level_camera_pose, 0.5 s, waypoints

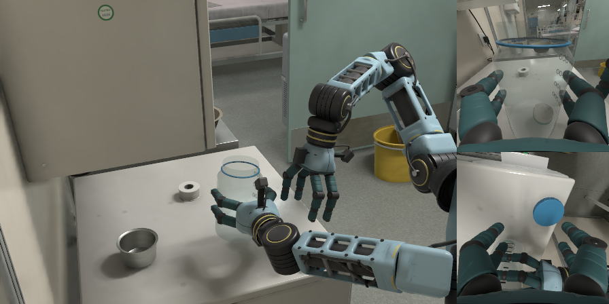R 138 569 853, -22 95 -20, 44 -9 -90, 88, tips 19 -52 131, 19 52 131, -19 52 131, -19 -52 131. L 0 557 865, -34 12 93, 94 10 33, 89, tips 19 53 132, 19 -52 132, -19 -52 132, -19 53 132. Camera 675, -2 46 89, 100 4 0
R534642463478595480544491410088t500500500i500500500m500500500r500500500 L500639466466512593594510533089t500500500i500500500m500500500r500500500

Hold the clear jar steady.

R540654452489599494544500410088 L500647467470508595595501530074t500482501i500525501m500524501r500475500
